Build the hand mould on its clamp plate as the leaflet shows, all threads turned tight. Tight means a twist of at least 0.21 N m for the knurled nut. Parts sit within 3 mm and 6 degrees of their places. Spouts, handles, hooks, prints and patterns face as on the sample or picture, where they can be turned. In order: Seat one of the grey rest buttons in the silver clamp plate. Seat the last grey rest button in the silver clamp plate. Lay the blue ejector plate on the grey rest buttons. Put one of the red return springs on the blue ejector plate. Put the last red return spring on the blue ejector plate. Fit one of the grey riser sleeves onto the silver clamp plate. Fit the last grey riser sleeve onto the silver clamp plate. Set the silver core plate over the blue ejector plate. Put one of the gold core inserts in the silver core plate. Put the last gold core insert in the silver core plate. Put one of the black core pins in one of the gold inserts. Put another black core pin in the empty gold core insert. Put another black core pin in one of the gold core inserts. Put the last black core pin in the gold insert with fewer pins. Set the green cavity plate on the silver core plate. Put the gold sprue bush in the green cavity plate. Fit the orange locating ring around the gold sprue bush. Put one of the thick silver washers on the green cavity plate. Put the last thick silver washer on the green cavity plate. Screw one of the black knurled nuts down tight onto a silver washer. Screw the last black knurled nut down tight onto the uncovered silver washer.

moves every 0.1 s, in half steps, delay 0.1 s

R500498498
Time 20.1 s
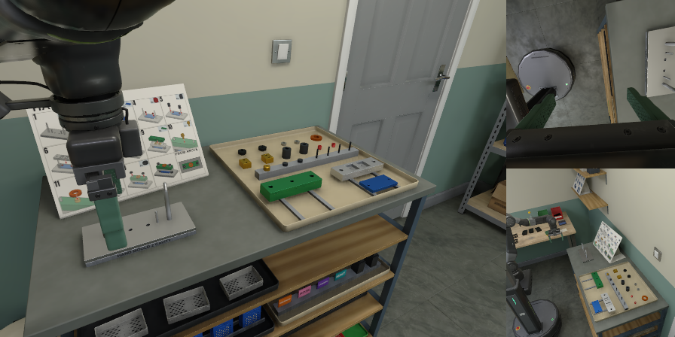C529 R457565329500600500461500592110e511477259

R502494498
R502480498e500482500
R502464498e500464500
R500450498e500454500
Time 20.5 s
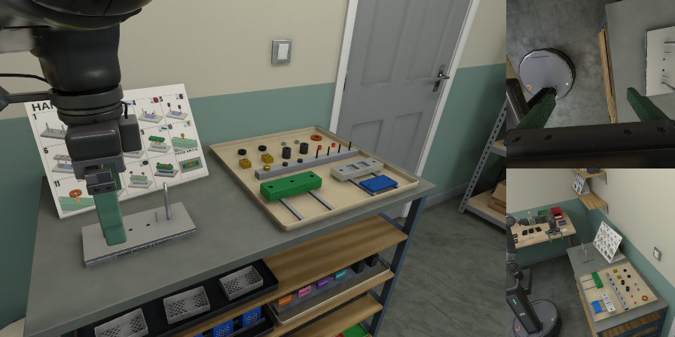C529 R457562329500600500460500592110e511476259

R500446498e500456500
R500450498e500458500
R500458498e500460500
R502468498e498460502
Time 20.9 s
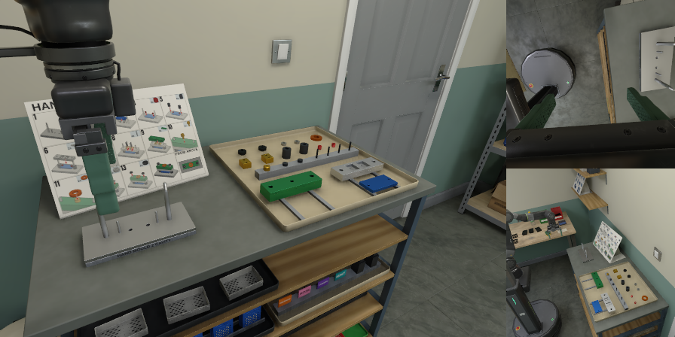C529 R457552329500600500460500592110e511466259

R502482498e496468504
hold
hold
hold
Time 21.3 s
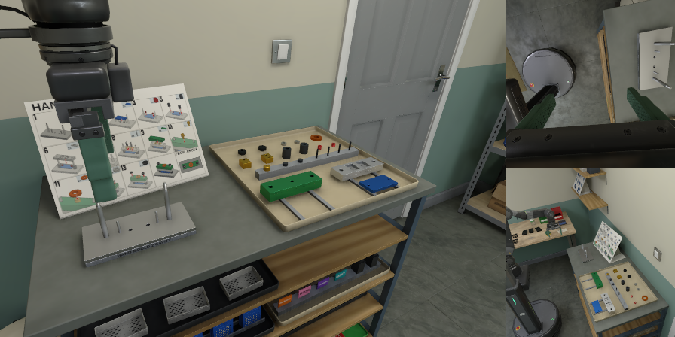C529 R457549329500600500460500592110e511460259

hold
hold
B499498496
B496494487
B491488475
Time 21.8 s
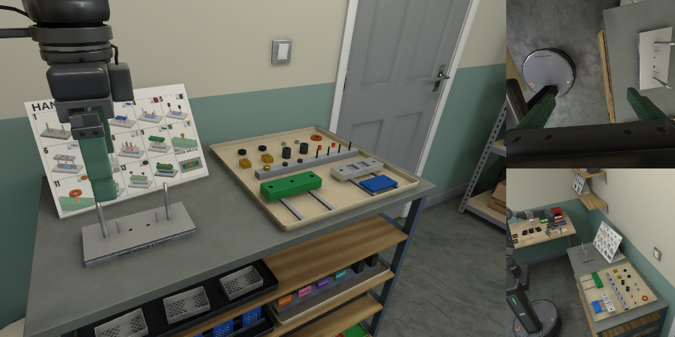C529 R457549329500600500461500592110e511460260

B487482463
B483477452
R502498500 B480474442
B477471434
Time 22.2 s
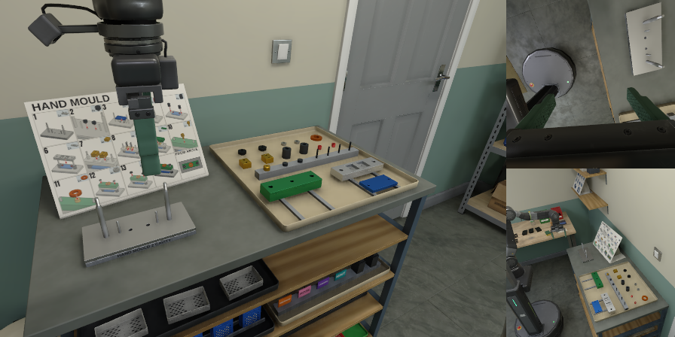C529 R469549346500600500470500595110e515460272

B475468428
B473465424
B472464421
B472464420
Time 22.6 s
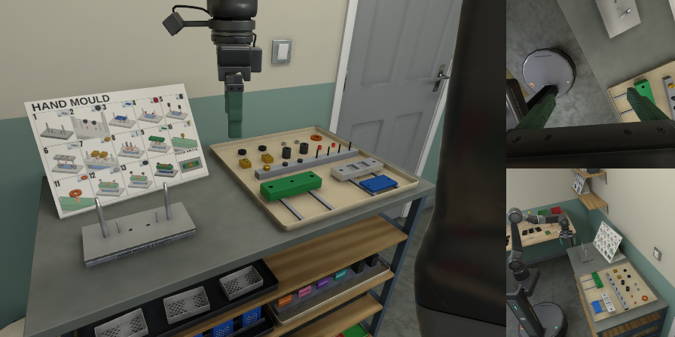C529 R497549378500600500491500600110e527460295

B473466422
B474467426
B476469432
B478472439
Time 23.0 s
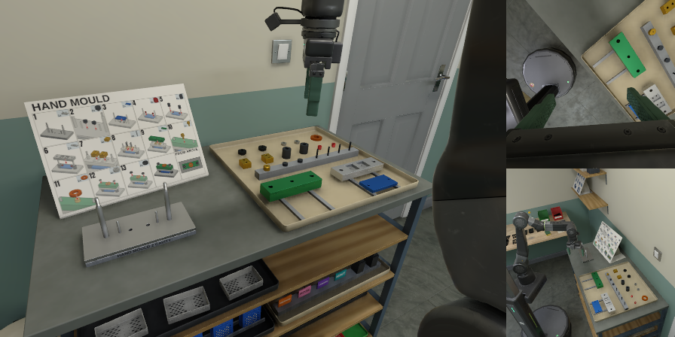C529 R536548405500600500514500599110e546460317

B482476447
B486481457
B490486469
B493491481
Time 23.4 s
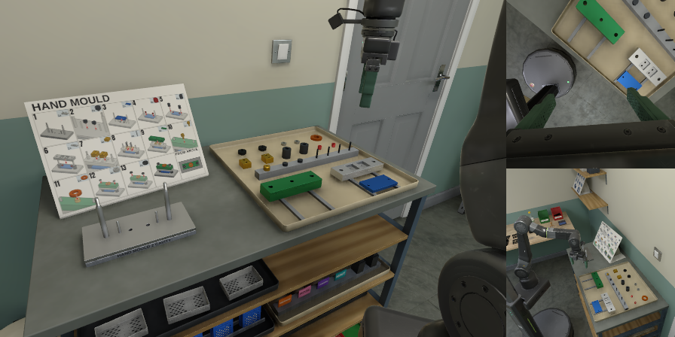C529 R566548418500600500529500596110e562460330

B497496491
B500496492
B502491483
B502483470
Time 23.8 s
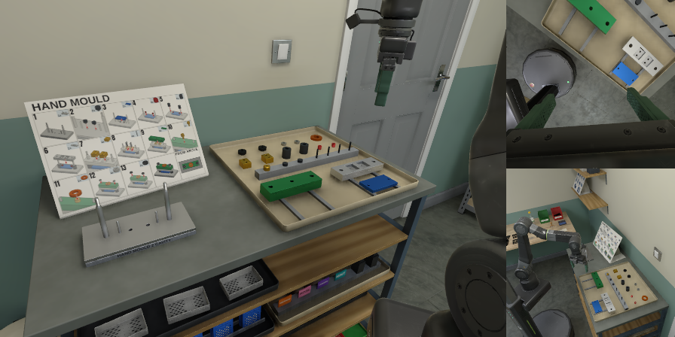C529 R574548420500600500533500594110e566460333

B503477459
B503471449
B503467440
B503463432
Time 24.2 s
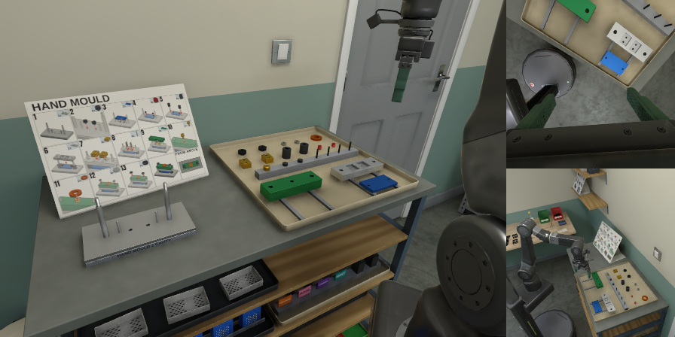C529 R590548430500600500544500590110e573460344

B503460426
B503457422
B503456421
B503457421
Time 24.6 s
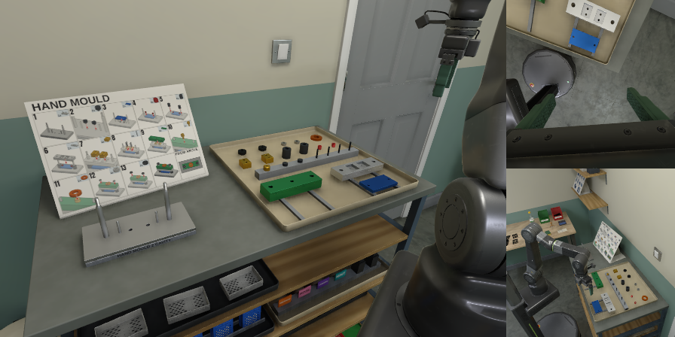C529 R624548441500600500562500579110e589460361

B502458422
B502460426
B503463432
B503467439
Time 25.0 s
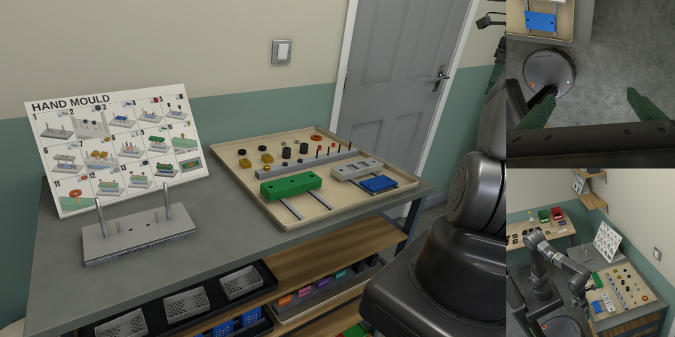C529 R663548445500600500578500562110e611460375

B503472448
B502477458
B502483469
B501490481
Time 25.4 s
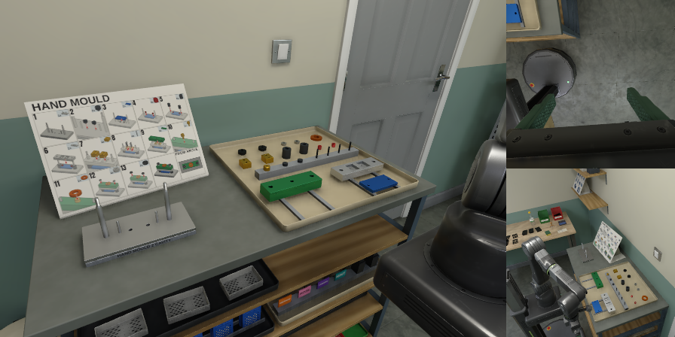C529 R690548443500600500587500549110e627460381

hold
hold
hold
hold
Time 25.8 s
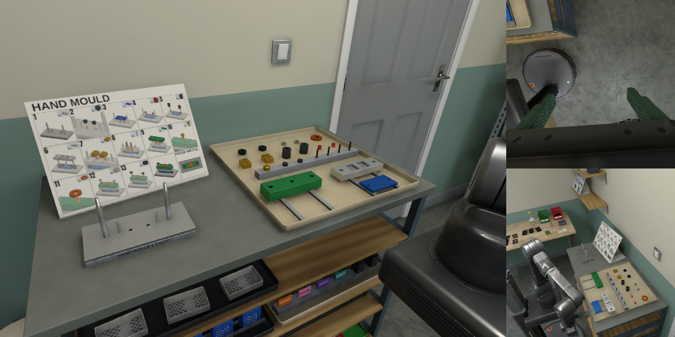C529 R695548441500600500589500546110e630460382

hold
hold
hold
R482502500500500500460
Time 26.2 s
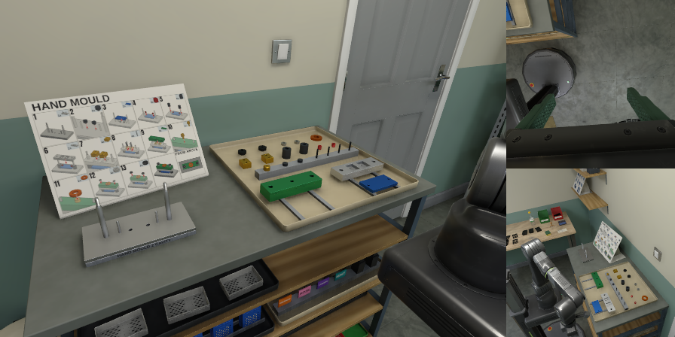C529 R695548442500600500589500546110e630460383

R460506504500500500460
R430512508500500500460
R406518512
R390520514500500500460
